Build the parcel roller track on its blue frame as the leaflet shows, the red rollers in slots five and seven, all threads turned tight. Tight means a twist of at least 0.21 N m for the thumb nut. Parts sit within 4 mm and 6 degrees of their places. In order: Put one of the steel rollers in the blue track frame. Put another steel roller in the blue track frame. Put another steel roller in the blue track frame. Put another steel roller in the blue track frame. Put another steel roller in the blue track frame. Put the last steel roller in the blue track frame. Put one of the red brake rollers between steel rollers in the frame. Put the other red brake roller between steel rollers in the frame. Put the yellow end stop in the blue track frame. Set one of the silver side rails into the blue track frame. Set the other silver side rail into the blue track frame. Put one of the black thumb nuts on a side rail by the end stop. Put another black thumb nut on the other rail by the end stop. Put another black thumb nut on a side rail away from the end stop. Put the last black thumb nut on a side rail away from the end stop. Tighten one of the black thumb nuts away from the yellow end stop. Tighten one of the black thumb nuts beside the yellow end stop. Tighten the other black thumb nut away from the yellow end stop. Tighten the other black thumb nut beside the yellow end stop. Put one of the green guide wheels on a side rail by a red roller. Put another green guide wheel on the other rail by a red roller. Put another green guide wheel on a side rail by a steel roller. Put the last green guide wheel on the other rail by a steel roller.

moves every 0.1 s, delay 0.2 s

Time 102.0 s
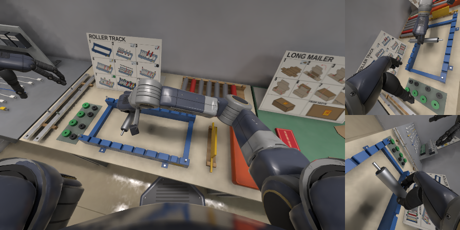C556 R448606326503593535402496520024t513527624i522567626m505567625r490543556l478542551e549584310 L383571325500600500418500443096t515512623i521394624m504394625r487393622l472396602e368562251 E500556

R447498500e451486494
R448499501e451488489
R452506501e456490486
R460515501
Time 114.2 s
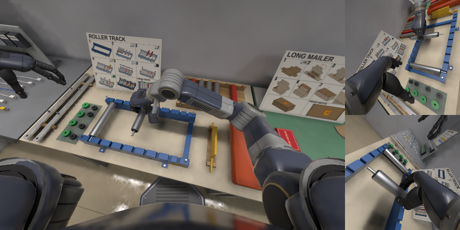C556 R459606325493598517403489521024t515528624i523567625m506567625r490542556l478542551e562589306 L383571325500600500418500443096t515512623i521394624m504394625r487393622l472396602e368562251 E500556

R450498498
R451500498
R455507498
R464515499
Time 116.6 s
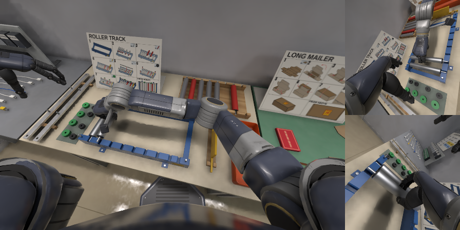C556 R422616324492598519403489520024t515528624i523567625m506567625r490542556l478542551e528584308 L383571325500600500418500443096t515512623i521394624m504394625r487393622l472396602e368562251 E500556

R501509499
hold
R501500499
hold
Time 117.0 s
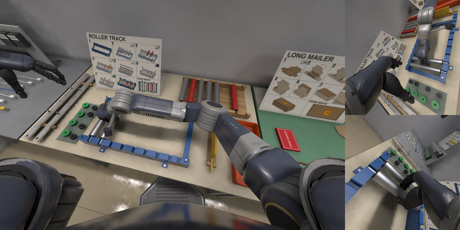C556 R422622324492598519403488520024t515528624i523567625m506567625r490542556l478542551e529587306 L383571325500600500418500443096t515512623i521394624m504394625r487393622l472396602e368562251 E500556

hold
Rt502521493i500489497m499490496
Rt500499500i500499500m500499500
Rt500499500i500502500m500501500
R501497499t500498500i499503500m500503500
R502486499t500498500i500503500m500503500
R504473500i500502500
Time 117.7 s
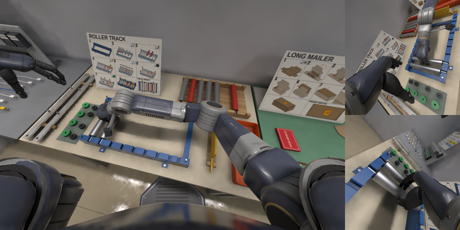C556 R422622324492598519403489520029t515525624i523569625m506569625r490542556l478542551e529587306 L383571325500600500418500443096t515512623i521394624m504394625r487393622l472396602e368562251 E500556

R517469505t500497500i500501500m501500500r500499502l500499502
R531472510t500498500i501499500r500499504l500499503e525491509
R543483514500500501500t500499500l501497504e537499507
R549495516r500499506l501499505e544507502
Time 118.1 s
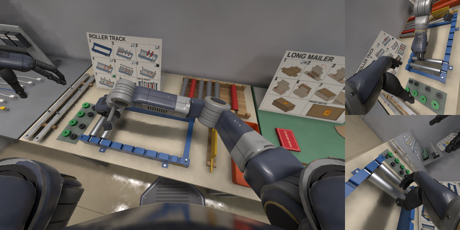C556 R427611325492598519403488520033t514523624i523572625m506571625r490542557l478541552e531584308 L383571325500600500418500443096t515512623i521394624m504394625r487393622l472396602e368562251 E500556

R552500517500500501500m499501500r500499505
R551500516500500501500r500499504l500500503
R551500516500499501500r500500502
R551499517500499501500t501501500r500500502l500500502
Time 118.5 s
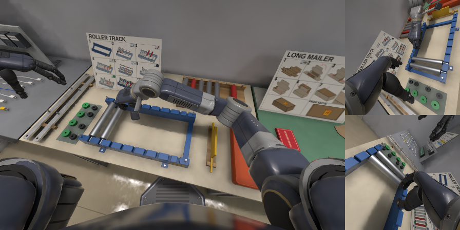C556 R448609333490598520403486520033t514522624i524570625m506571625r490540563l479540557e549586309 L383571325500600500418500443096t515512623i521394624m504394625r487393622l472396602e368562251 E500556

R551499517500500501500e539507486
R551500516500500501500e537506484
R551500516500500501500l501500501e533506483
R551500517499500501500e530506482
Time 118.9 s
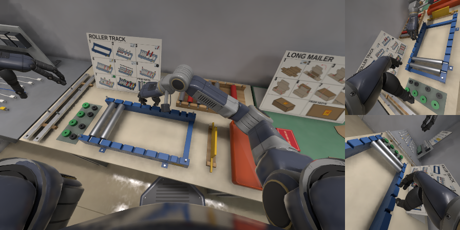C556 R470609340488597520403484519033t515523624i524570625m506571625r490540566l478540559e568591303 L383571325500600500418500443096t515512623i521394624m504394625r487393622l472396602e368562251 E500556

R551500517500500501500e526505482
R551500517500500501500e523504482
R551500517500499501500e520502484
R551500517500499501500e518501485
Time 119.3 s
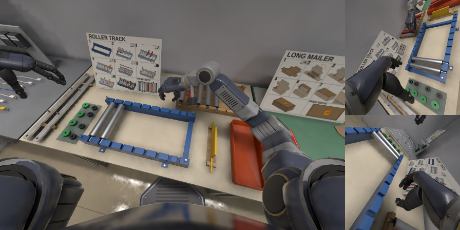C556 R493609348486597520404482519033t515523624i524570625m506571625r490540566l479539560e581594295 L383571325500600500418500443096t515512623i521394624m504394625r487393622l472396602e368562251 E500556

R551500517500500501500e516500487
R551499517500500501500e514498489
R551499517500500501500e512496492
R551500517500500502500e510495494
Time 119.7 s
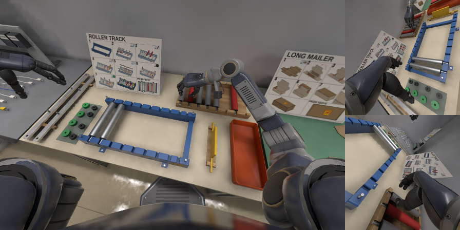C556 R515609356484596520404480518033t515523624i524570625m506571625r490540566l479539560e590595288 L382571325500600500418500443096t515512623i521394624m504394625r487393622l472396602e368562251 E500556

R551500516e509493497
R551499517500500501500e508490500
R550500517500500501500e506488503
R549502516500500501500e505487505
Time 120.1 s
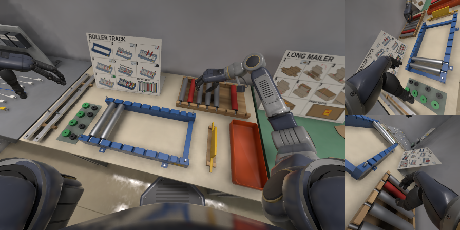C556 R540609365481596520404477518033t515523624i524570625m506571625r490540566l479539560e595592284 L382571325500600500418500443096t515512623i521394624m504394625r487393622l472396602e368562251 E500556

R544511514
R535521511500500501500
R520524506
R508522501
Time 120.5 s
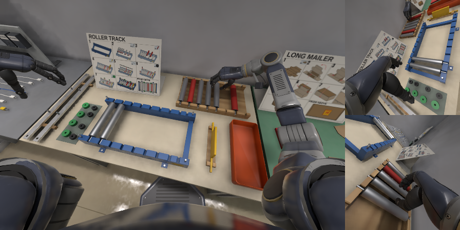C556 R557612371479596520405475518033t515523624i524570625m506571625r490540566l479539560e597589285 L382571325500600500418500443096t515512623i521394624m504394625r487393622l472396602e368562251 E500556

R502513499
hold
hold
hold
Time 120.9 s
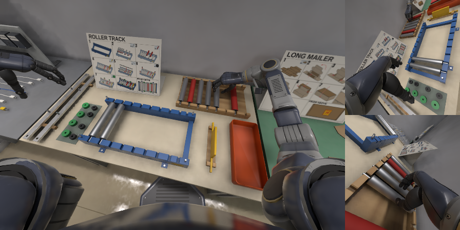C556 R561620372479596520405475518033t515523624i524570625m506571625r490540566l479539560e595591286 L382571325500600500418500443096t515512623i521394624m504394625r487393622l472396602e368562251 E500556

hold
hold
R499499499
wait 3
R501509499
R501518499
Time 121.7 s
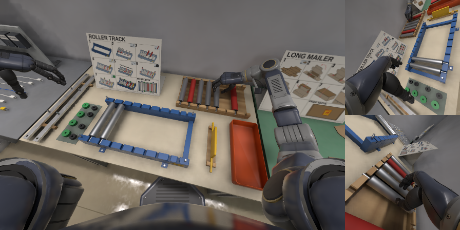C556 R561620372479596520405475518033t515523624i524570625m506571625r490540566l479539560e595591286 L382571325500600500418500443096t515512623i521394624m504394625r487393622l472396602e368562251 E500556

R501519499
R501515500
R500508499
R500502499
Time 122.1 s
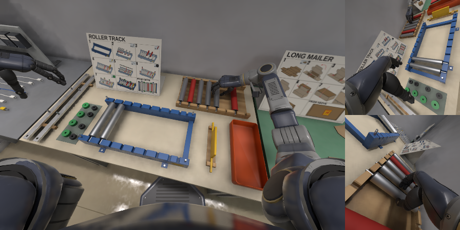C556 R561626372479596520405475518033t515523624i524570625m506571625r490540566l479539560e594593285 L382571325500600500418500443096t515512623i521394624m504394625r487393622l472396602e368562251 E500556

hold
hold
R501500499t500503500i500497500m500497500
Rt500504500i500496500m500496500
R500500499t500504500i500496500m500496500
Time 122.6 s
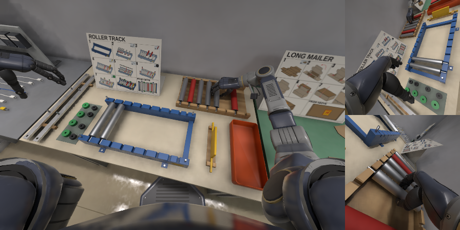C556 R561628372479596520405475518033t515523624i524570625m506571625r490540566l479539560e593594285 L382571325500600500418500443096t515512623i521394624m504394625r487393622l472396602e368562251 E500556

Rt500499500i500501500m500499500
Rt501515496i499493498m500494498r500500499l500500499
Rt503531489i498485495m500487494r500500497l500500497
Rt505542481i497478492m500481491
Rt505540482i497479493r500500497
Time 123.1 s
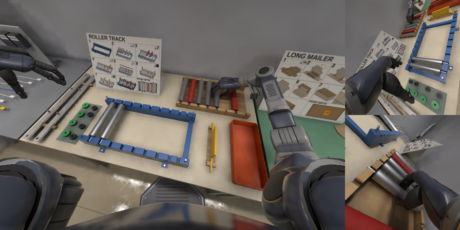C556 R561628372479596520405475518029t515525624i524569625m506568625r490540566l479539560e593594285 L382571325500600500418500443096t515512623i521394624m504394625r487393622l472396602e368562251 E500556

Ri497479493m499481492r500500497l501500498
R500497498l501501498
R500486498r500500497l501501498e505493502
R500472499r500500497l500500498e507488503
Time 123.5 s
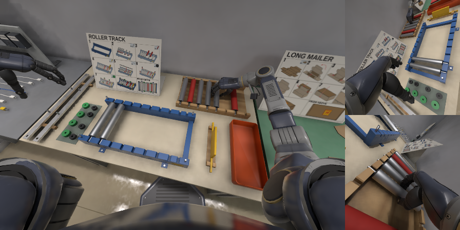C556 R561629372479596520405475518025t516527624i523568625m507567624r490540562l479540556e593594285 L382571325500600500418500443096t515512623i521394624m504394625r487393622l472396602e368562251 E500556

R497458498e507486504
R492452495r500501497l500500498e507486503
R479461486500500499500e506494498
R466474479e503503494
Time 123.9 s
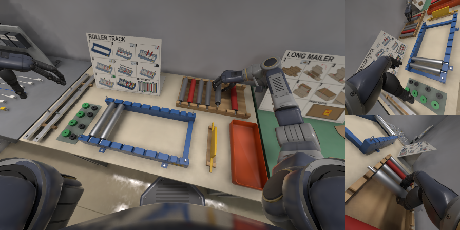C556 R560615371479596520405475518025t516527624i523568625m507567624r490540559l479540554e596590285 L382571325500600500418500443096t515512623i521394624m504394625r487393622l472396602e368562251 E500556

R459487475500500498500r499501499l500501499e500509493
R456495473499500498500e498511493
R455499472499500498500e496511495
R455499472500500498500t504539482r500502499l500501499e494510497
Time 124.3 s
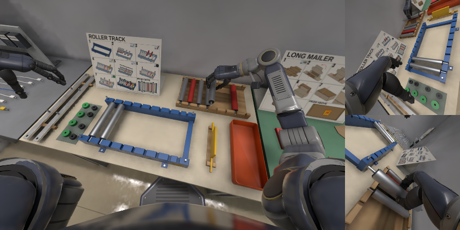C556 R545606363482596520404478518025t516527624i523568625m507567624r490541557l479541552e598590283 L382571325500600500418500443096t515512623i521394624m504394625r487393622l472396602e368562251 E500556

R455499472500500498500e493508500
R454499472499500498500e493505504
R454499473499501498500e491503508
R455499473e489502510
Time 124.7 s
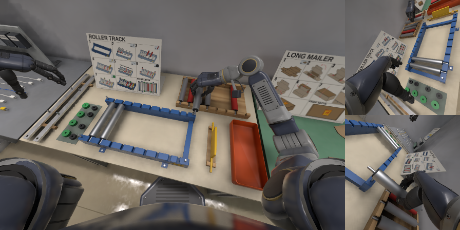C556 R524606351486597519403482519025t515527624i523568625m507567624r490543556l478542551e596595282 L382571325500600500418500443096t515512623i521394624m504394625r487393622l472396602e368562251 E500556

R455499474500500499500e487500514
R454499475500500498500e484497518
R453498476e480495521
R453498477500500499500
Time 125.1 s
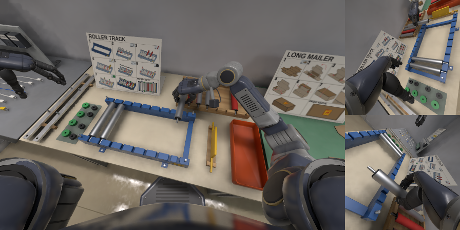C556 R504606339489598519403485520025t515527624i523568625m507567624r490543556l478542551e591595286 L382571325500600500418500443096t515512623i521394624m504394625r487393622l472396602e368562251 E500556

R453499478499500499500
R452499479499500499500
R452499482500501499500
R451499484e461490522
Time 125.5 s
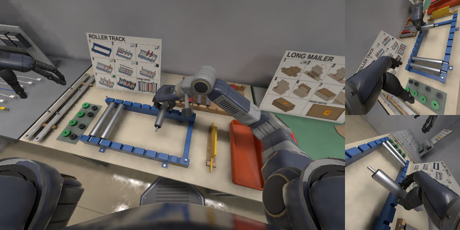C556 R482606330491598518403488520025t515527624i523568625m507567624r490543556l478542551e581593296 L383571325500600500418500443096t515512623i521394624m504394625r487393622l472396602e368562251 E500556

R450499487500500500500e459488520
R449499490e456488517
R449499492
R450500494
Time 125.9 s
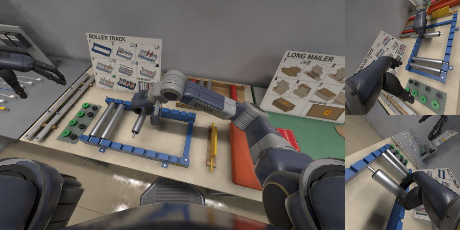C556 R460606324493598517403489520025t515527624i523568625m507567624r490543556l478542551e564589306 L383571325500600500418500443096t515512623i521394624m504394625r487393622l472396602e368562251 E500556

R455506495
R464515496
R479520497
R493520499e495507496
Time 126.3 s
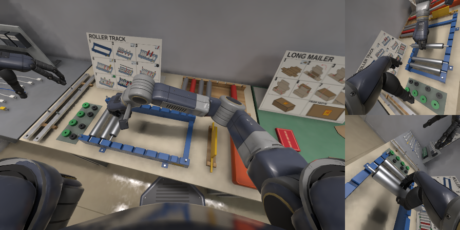C556 R437609321493598517403489520025t515527624i523568625m507567624r490543556l478542551e541585309 L383571325500600500418500443096t515512623i521394624m504394625r487393622l472396602e368562251 E500556

R500512500e501504498
R502503500
hold
hold
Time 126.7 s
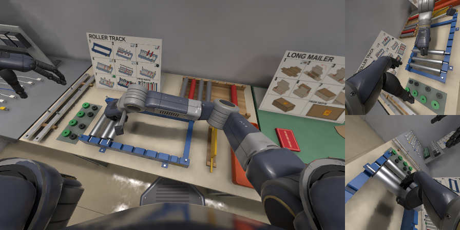C556 R435615321493598517403489520025t515527624i523568625m507567624r490543556l478542551e540587308 L383571325500600500418500443096t515512623i521394624m504394625r487393622l472396602e368562251 E500556

R501501500499498500500
R502503500498497500500
R502508500
R502512500
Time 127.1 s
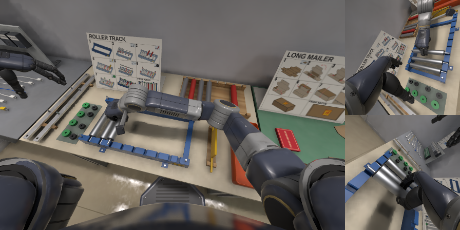C556 R435616321492598516402489519025t515527624i523568625m507567624r490543556l478542551e540587308 L383571325500600500418500443096t515512623i521394624m504394625r487393622l472396602e368562251 E500556

R502513499
R501511499
R501507499
hold
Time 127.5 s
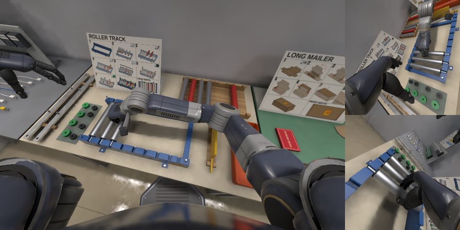C556 R435622321492599515402489518025t515527624i523568625m507567624r490543556l478542551e541590307 L383571325500600500418500443096t515512623i521394624m504394625r487393622l472396602e368562251 E500556

hold
hold
Rt502529489i499485496m499486495
R501500499t500509498i500496499m500496499
Rt500499500i500501500m500501500
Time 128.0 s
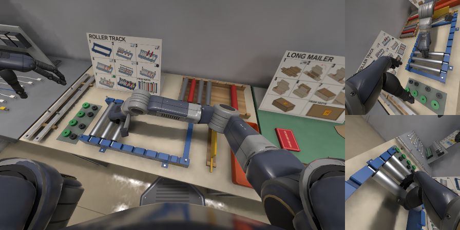C556 R435623321492598515402489518025t515527624i523568625m507567624r490543556l478542551e541591307 L383571325500600500418500443096t515512623i521394624m504394625r487393622l472396602e368562251 E500556

R501498499t500498500i499502500m500502500
R501486499t500497500i499503500m500503500
R504472500
R516467506500500501500t500497500i500501500m500501500r500499501l500499501e511486508
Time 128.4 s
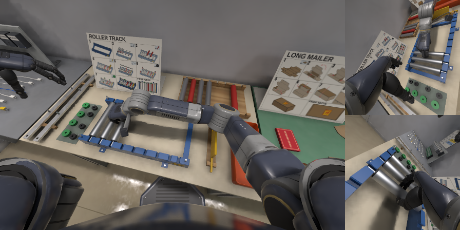C556 R435622321492598515402489518029t515525624i523570625m506569625r490543556l478542551e541591307 L383571325500600500418500443096t515512623i521394624m504394625r487393622l472396602e368562251 E500556

R530471513t500498500i501499500r500499502l500500503e525489507
R542483518501500501500t500499500r500498506l500499504e535499501
R548494521501500501500i501499500r500499504l501498506e541507494
R550500522500500501500r500497504e541509490
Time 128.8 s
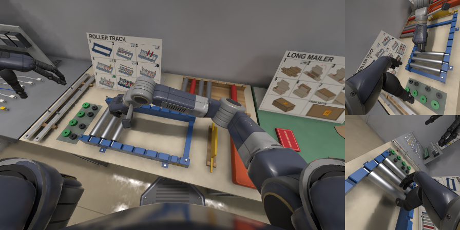C556 R442610325491598516402489518034t515522624i522571625m506571625r490542557l478541552e546586309 L383571325500600500418500443096t515512623i521394624m504394625r487393622l472396602e368562251 E500556

R550500522500500501500t500501500r500498503l500499502e539508488
R550500522500500501500r500499503l500500502e537508486
R549500522500500501500r500500502e534507485
R549500523501500501500r500500502e531505484
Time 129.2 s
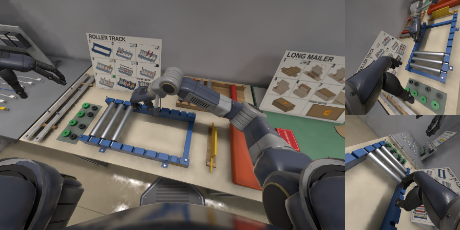C556 R463609334489598517403486518033t515522624i523571625m506571625r490539562l478539558e564590305 L383571325500600500418500443096t515512623i521394624m504394625r487393622l472396602e368562251 E500556

R550499523501500501500r500501502
R550499522500500501500
R550500522500500501500l501499501
R550500522
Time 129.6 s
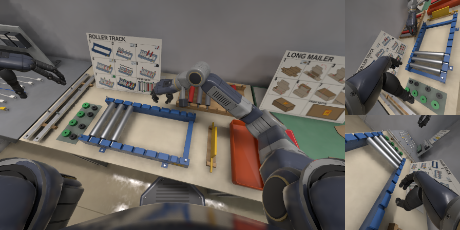C556 R484609345487598518403484518033t515523624i523571625m506571625r490539565l478540559e579593298 L383571325500600500418500443096t515512623i521394624m504394625r487393622l472396602e368562251 E500556

R550500522501500501500e517498489
R550500522e516496491
R550499523500501501500e513495493
R550499522500500501500e509495496
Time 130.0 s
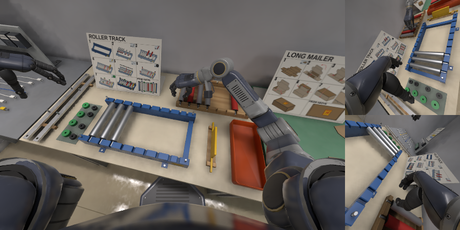C556 R506609355485597518403482518033t515523624i523571625m506571625r490540566l479539560e587594291 L383571325500600500418500443096t515512623i521394624m504394625r487393622l472396602e368562251 E500556

R550500522501500501500e508493498
R549500522501500501500e507491500
R549501522e505489503
R543511519500500501500e502493503
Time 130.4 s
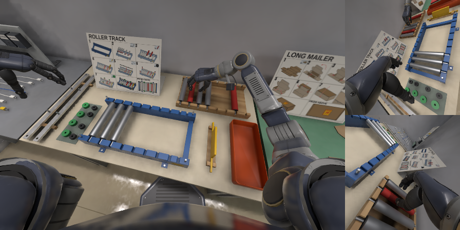C556 R528609365483597519404480518033t515523624i523571625m506571625r490540566l479539560e592591289 L382571325500600500418500443096t515512623i521394624m504394625r487393622l472396602e368562251 E500556

R535520515
R521524509
R508522503501501500500
R502514499
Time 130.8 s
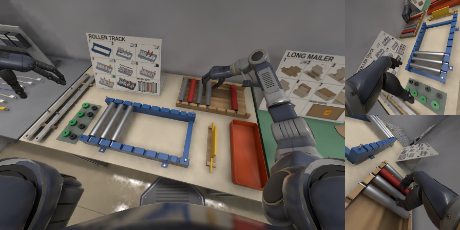C556 R547614374481596519404478518032t515523624i523571625m506571625r490540566l479539560e593588290 L382571325500600500418500443096t515512623i521394624m504394625r487393622l472396602e368562251 E500556

hold
hold
hold
R500508499
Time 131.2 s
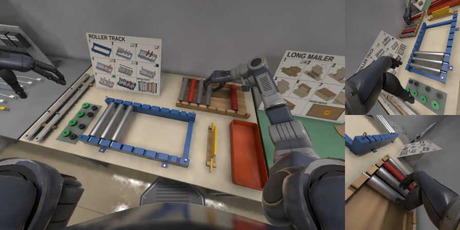C556 R549620375481596520404478518032t515523624i523571625m506571625r490540566l479539560e592591289 L382571325500600500418500443096t515512623i521394624m504394625r487393622l472396602e368562251 E500556

R499517499499499500500
R499519499
R500515499500500500500
R501508499
